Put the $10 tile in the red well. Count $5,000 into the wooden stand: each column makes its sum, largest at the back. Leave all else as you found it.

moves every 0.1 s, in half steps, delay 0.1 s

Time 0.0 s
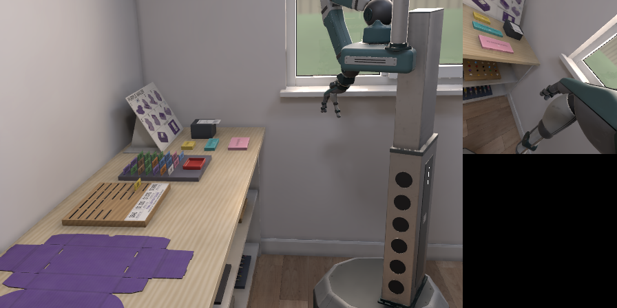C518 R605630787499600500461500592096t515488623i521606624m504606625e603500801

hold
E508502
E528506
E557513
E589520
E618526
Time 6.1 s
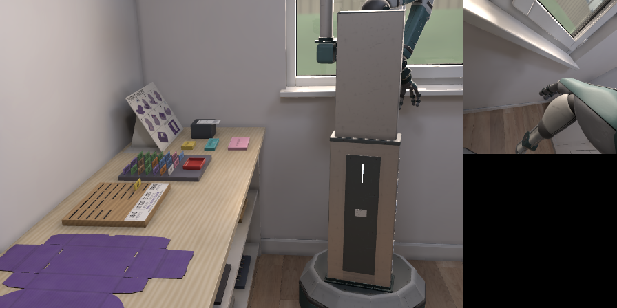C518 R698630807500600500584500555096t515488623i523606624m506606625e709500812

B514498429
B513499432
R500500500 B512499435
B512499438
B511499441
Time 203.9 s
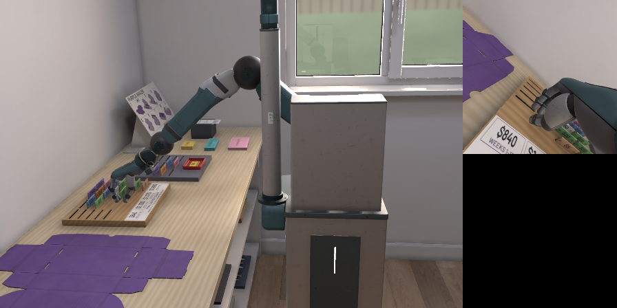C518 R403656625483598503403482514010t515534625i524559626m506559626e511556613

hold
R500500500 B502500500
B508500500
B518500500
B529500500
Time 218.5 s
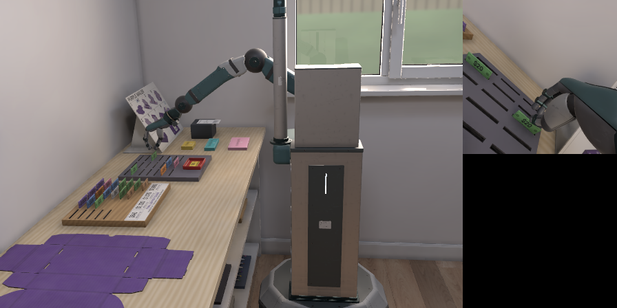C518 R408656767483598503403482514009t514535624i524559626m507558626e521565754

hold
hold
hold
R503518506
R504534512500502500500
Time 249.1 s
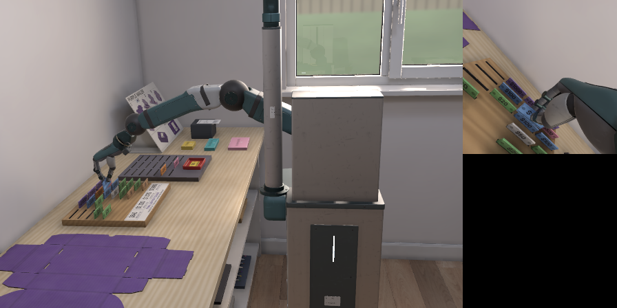C518 R382651656492599510401491512000t515539624i523553626m506554625e499577636

B448500499
B454500500
Rt500507498i500496498m500498499 B460500500
B467500500
B474500500
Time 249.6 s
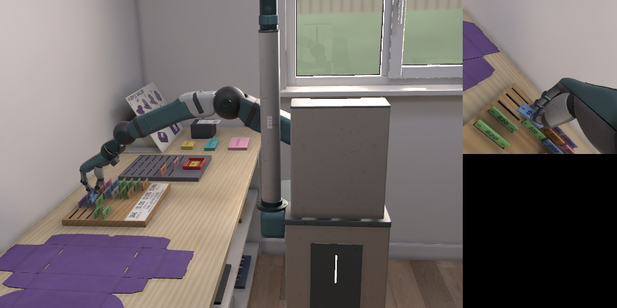C518 R379651631492599510401491512000t514539624i524553626m506554625e495577609

B482500500
B489500500
hold
hold
hold
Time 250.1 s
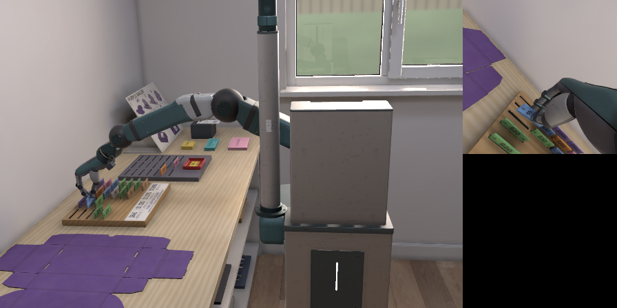C518 R378651624492599510401491512000t514539624i524553625m506554626e494577600

hold
R502508498496506501500
R502518498490510501500
R502524500488512502500
R500524500490512501500
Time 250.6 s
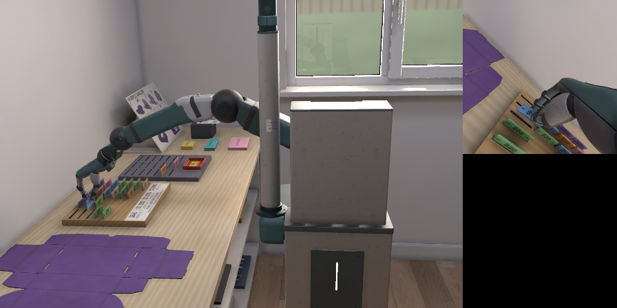C518 R378653624492600505402491518000t514539624i524553625m506554626e494577601

R496522501494508503500
R494522501
R494520501500500500500
R492516501
R494508501
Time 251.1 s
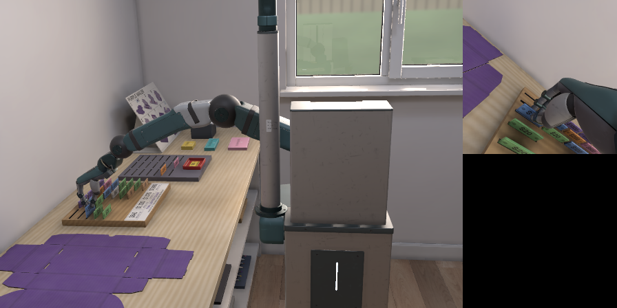C518 R377659624491600502403491522000t514539624i524553625m506554626e492581601

R500506500
R502508500
R502514500
Rt502507498m500496499
hold
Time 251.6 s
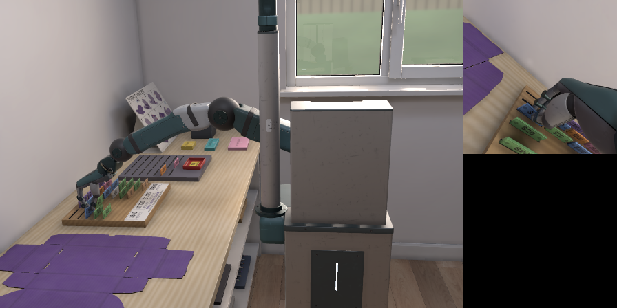C518 R376662624491600502403491522000t513540624i524553625m506554626e491583601

hold
hold
R500498500
R500494500
R500494502
R501496504
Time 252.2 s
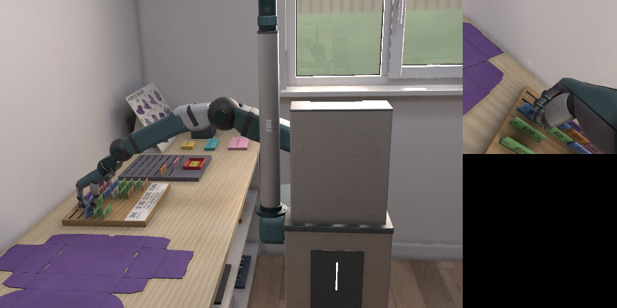C518 R376662624491600502403491522000t514539624i524553625m507554626e491583601

R501502504t503507498m499496498
R502506502
R502506500
R500504498
R500504498
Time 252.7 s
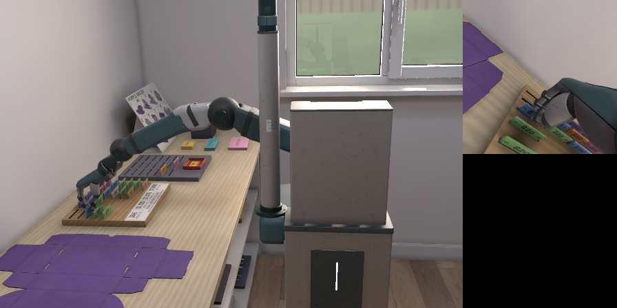C518 R376662624491600502403491522000t515539624i524553625m506554626e491583602

hold
hold
hold
hold
R500482500
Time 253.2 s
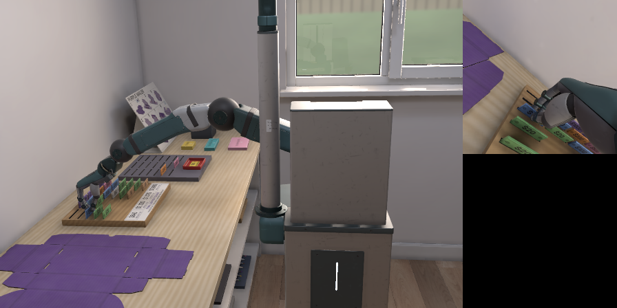C518 R376662624491600502403491522000t515539624i524553625m506554626e491583602

R500464500
R500448500
R502446500
R500464500
hold
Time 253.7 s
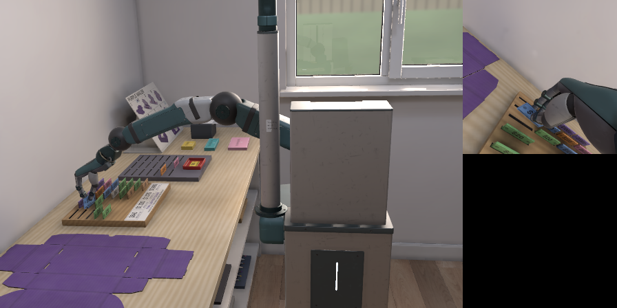C518 R376652624491600502403491522000t515539624i524553625m506554626e493579601

R500500500
hold
R503498508
R506498542504502499500
R511500579508502497500
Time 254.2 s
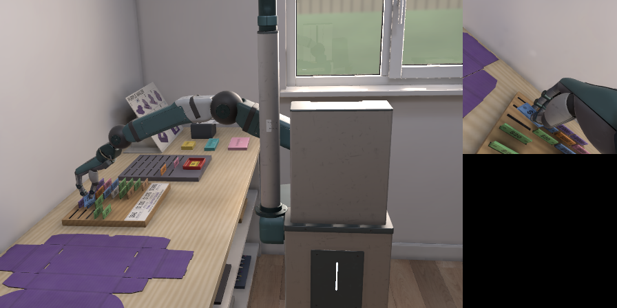C518 R377651626491600503403491523000t515539624i524553625m506554626e493578601

R514500597510502497500
R514500599510502499500
R514498599510502499500
R516500601510502497500
R514500601510502499500
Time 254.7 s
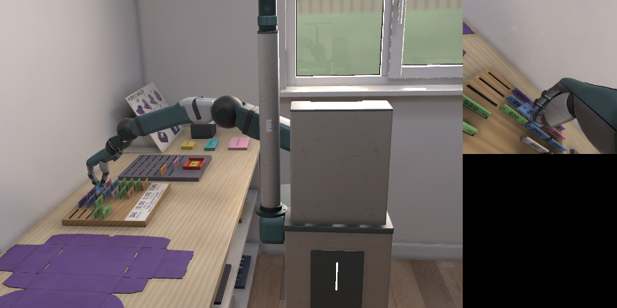C518 R380651652494599512403491524000t515539624i524553625m506554626e494584611

R514500599510502499500
R516500599510502501500
R515500593512502502500
R510500559508502503500
hold
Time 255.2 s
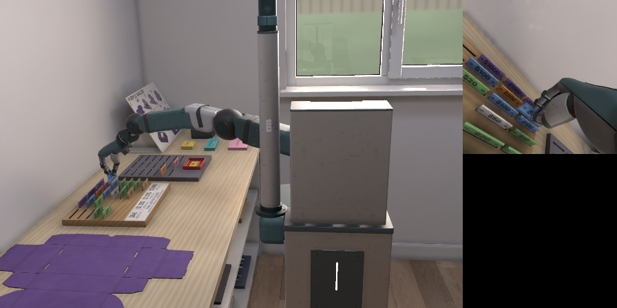C518 R384651678495598521404489525000t515539624i524553625m506554626e494596621

hold
hold
hold
hold
B497500500
B487500500
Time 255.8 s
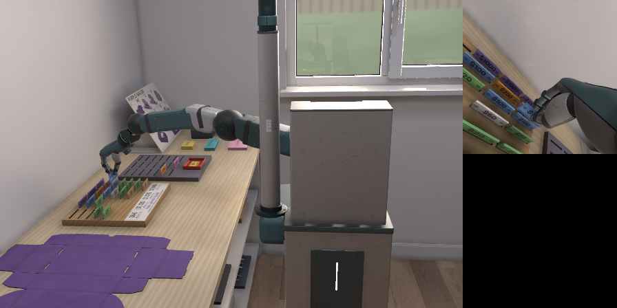C518 R384651679494597522404489525000t515539624i524553625m506554626e494597623

B474500500
B461500500
B452500500
B444500500
B440500500
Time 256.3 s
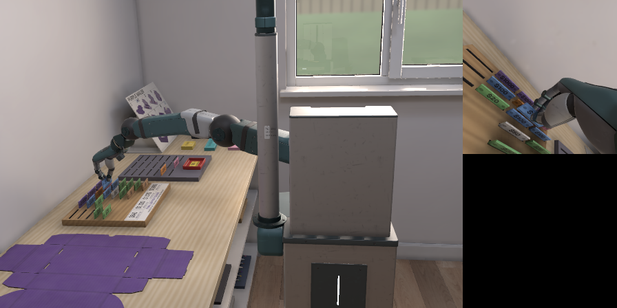C518 R381651660494597522404489525000t515539624i524553625m506554626e492597607

B440500500
B442500500
B448500500
B457500500
B469500500
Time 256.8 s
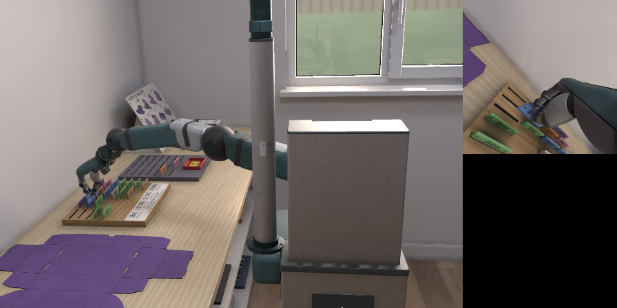C518 R377651629494597522404489525000t515539624i524553625m506554626e488597575

B481500500
hold
hold
hold
Rt503507498m500495497
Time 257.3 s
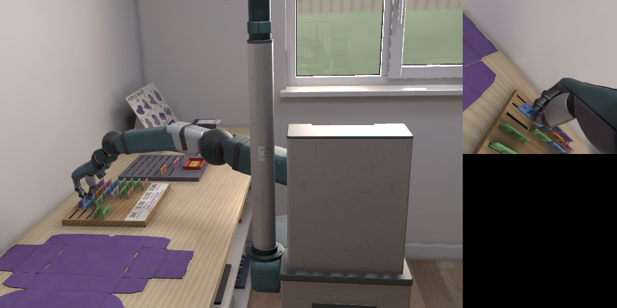C518 R376651623494597522404489525000t515539624i524553625m506554626e486597566

hold
hold
R495498466498496498500
R490496431497492496500i498496499m500497499
R489494419497490496500
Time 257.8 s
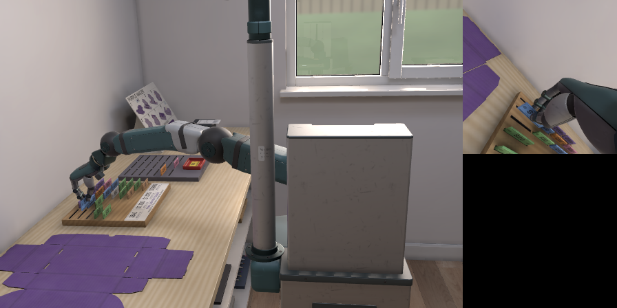C518 R375651617495598521403490523000t515539624i524553625m507553625e486595565

R488498417497490496500
R488498417495490497500
R489498421495492497500
R493498450
R497500482500498498500
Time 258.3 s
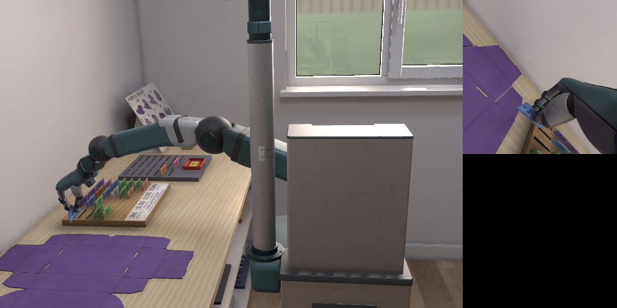C518 R372651596496598518401493515000t515539624i523553626m507554626e485586556

hold
hold
hold
B501500500
B509500500
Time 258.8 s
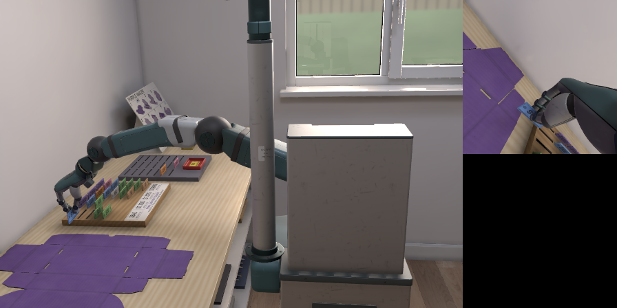C518 R372651595496598518401494515000t515539624i523553626m507554626e485585555

B524500500
B539500500
B547500500
B548500500
B541500500
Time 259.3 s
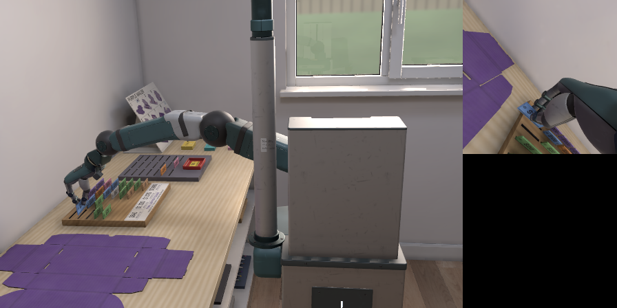C518 R375651613496598518401494515000t515539624i523553626m507554626e487585570

B529500500
hold
hold
hold
hold
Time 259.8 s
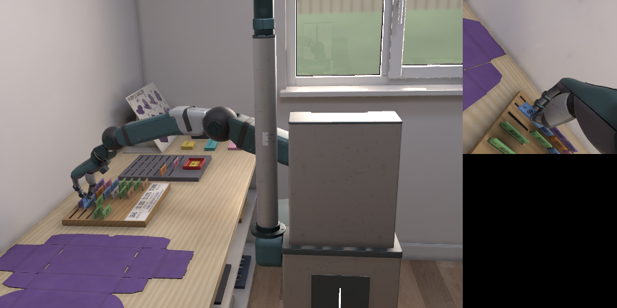C518 R376651623496598518401494515000t515539624i523553626m507554626e489586583

hold
hold
Rt501507498i500497499
hold
hold
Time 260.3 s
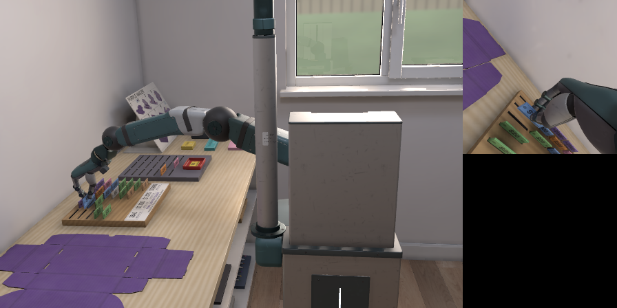C518 R376651623496598518401494515000t515539624i524553626m507554626e489585583

hold
R508516501502498500500
R514532500504496499500
R506534501
R496528501
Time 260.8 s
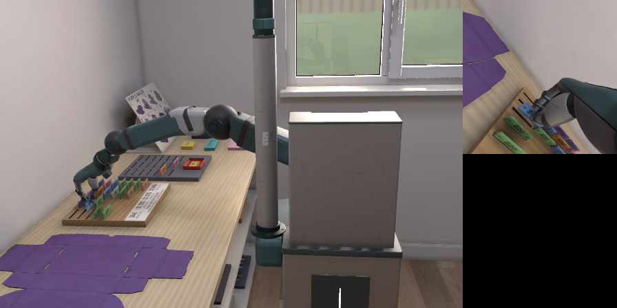C518 R378655623496598519401494513000t515539624i524553626m507554626e489584582

R492522501
R492514499
R495510497
R497510494
R499506496500500502500
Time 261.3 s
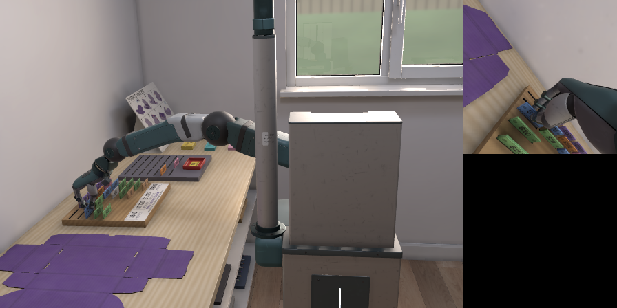C518 R376660623496598519401494513000t515539624i524553626m507554626e488589583

hold
hold
R502506500
R502510500
R502508500
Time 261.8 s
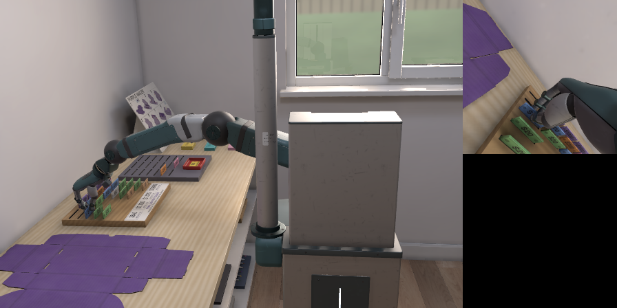C518 R376662622495598519401493513000t515539624i524553626m507554626e488589583

hold
R500502498
hold
hold
R500498498
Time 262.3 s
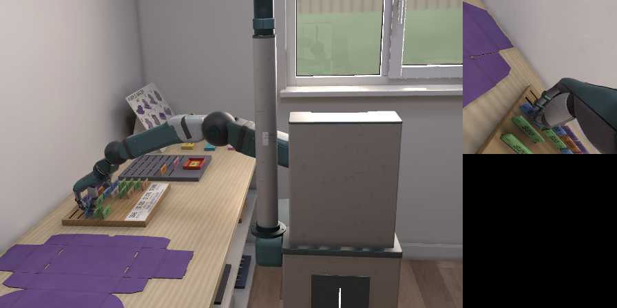C518 R376662623495598519401493513000t515539624i524553626m507554626e488589583

R499494496
R499494494
R499498494
R499502496
R500506498
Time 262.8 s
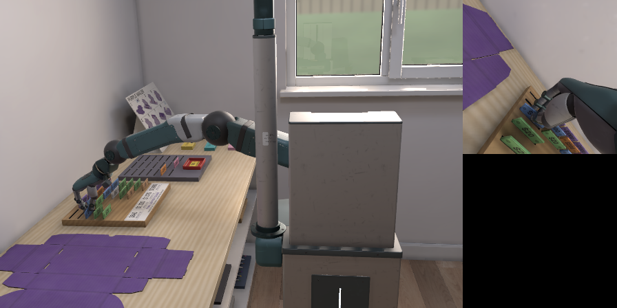C518 R376661622495598519401493513000t515539624i524553626m507554626e488588582

R502508500
R502510500
R500508500
hold
hold
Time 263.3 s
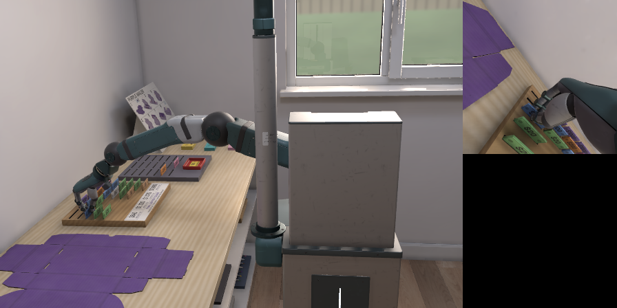C518 R376663622495598519401493513000t515539624i524553626m507554626e488589583

hold
Rt501503499i499498499m500498499
Rt501500500i500499500m500499500
Rt500498500i500502500m500502500
Rt500496500i500505500m500505500
Rt500496500i500505500m500505500
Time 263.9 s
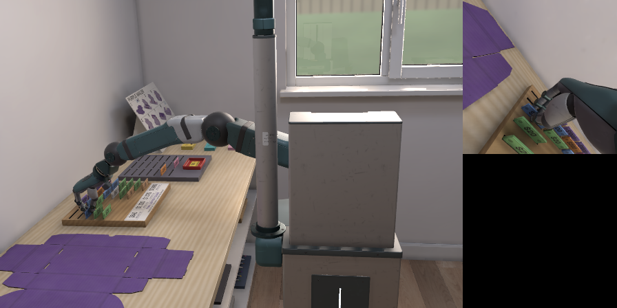C518 R376663622495598519401493513001t515538625i524554626m507554626e488589583

Rt500498500i500505500m500504500
Ri500502500
hold
R500492500
R500478500m499500500
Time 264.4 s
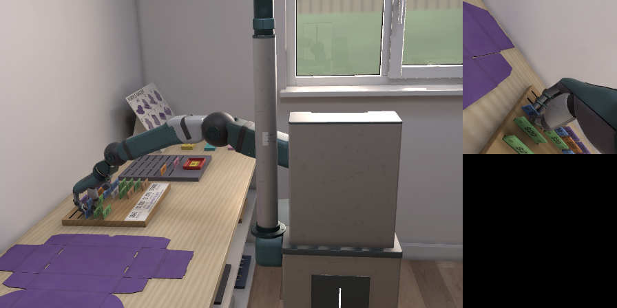C518 R376663622495598519401493513010t515535625i524559626m507559626e488589583

R510468484498500500500
R528466458496500503500
R543474433495500507500m500499500
R551486418493500507500
R552496412493500505500
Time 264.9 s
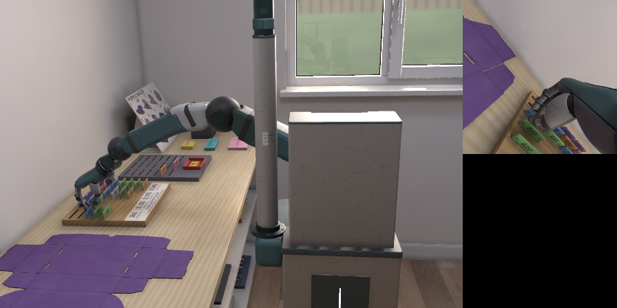C518 R380656616494598518401491513010t515535625i524559626m506560626e492575578

R554500410491500505500
R554500410491500505500
R554500410489500506500
R554502408489500506500
R554500408489500506500
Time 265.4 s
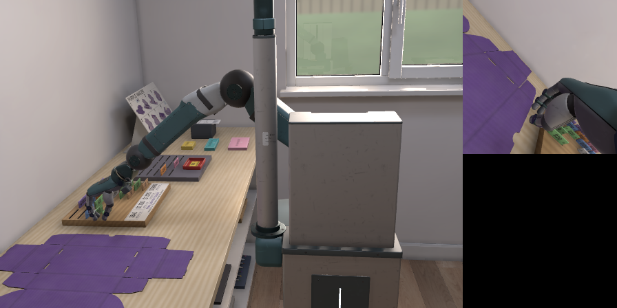C518 R396655589486599509402485514009t515535625i524559626m506559626e503558568

R541500430490500503500
R517500465
hold
hold
R502500498500500500500
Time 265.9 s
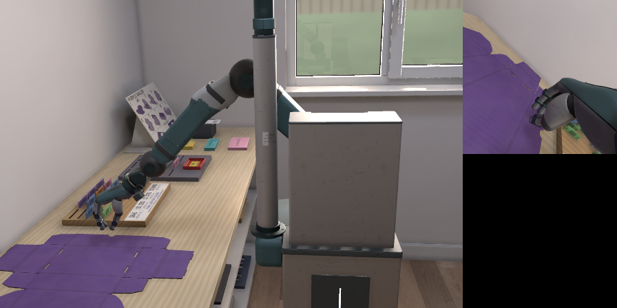C518 R404656575483598503403482515009t515535625i524559626m506559626e508552563

hold
hold
B502500500
B507500500
B514500500
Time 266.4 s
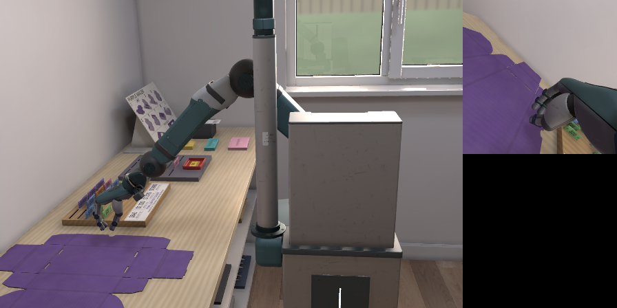C518 R404656575483598503403482515009t515535625i524559626m506559626e508552563

B521500500
B528500500
R500500500 B535500500
B542500500
B548500500
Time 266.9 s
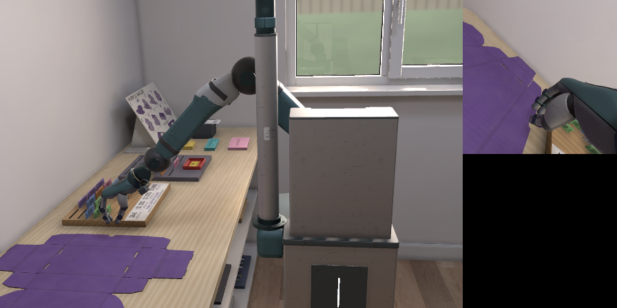C518 R406656588483598503403483515009t515535625i524559626m506559626e510552576

B553500500
B557500500
B561500500
B565500499
B568500499
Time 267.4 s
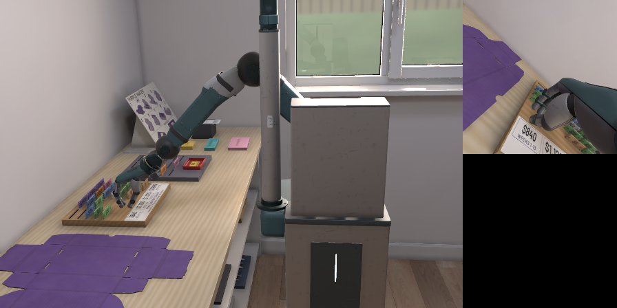C518 R410656617483598503403483515009t515535625i524559626m506559626e514552606

B570500500
B570500500
B571500500
B571500500
B569500500
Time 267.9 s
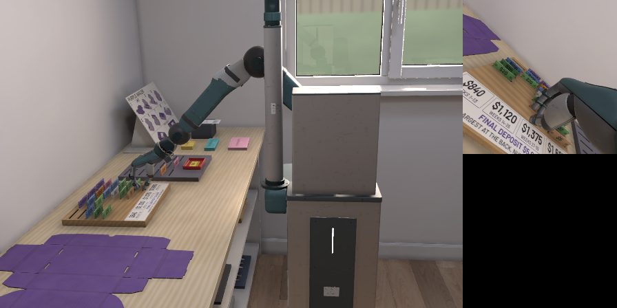C518 R415656655483598503403483515009t515535625i524559626m506559626e519552644

B567500500
B564500500
B561500500
B557500499
B552500499
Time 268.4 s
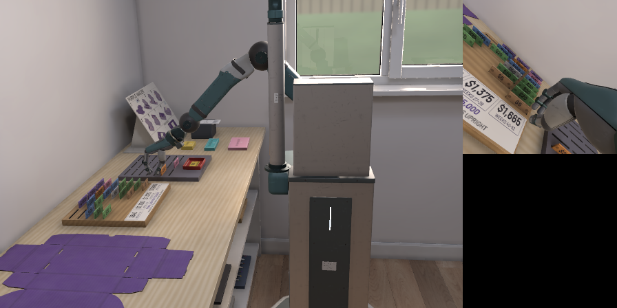C518 R421656692483598503403483515009t515535625i524559626m506559626e525552680

B547500500
B541500500
B534500500
B528500500
B521500500
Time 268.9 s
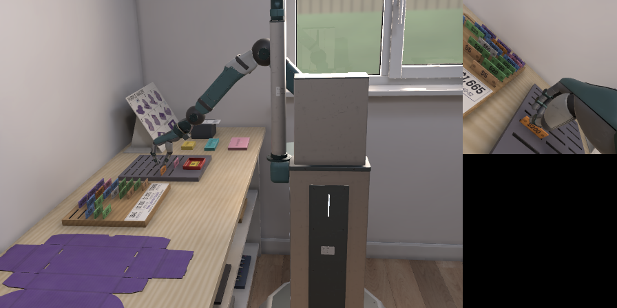C518 R424656716483598503403483515009t515535625i524559626m506559626e528552704

B513500500
B506500500
hold
hold
R499518496
